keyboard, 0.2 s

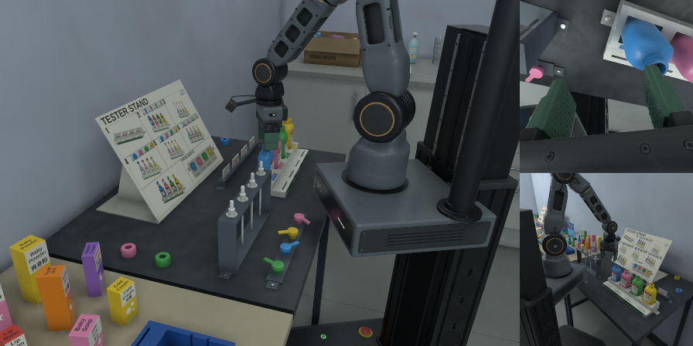R 32 432 1103, 0 100 0, -18 0 98, 70. Base. Camera 609, 1 44 90, 100 -2 0

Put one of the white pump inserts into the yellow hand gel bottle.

B -16 -1 5.2
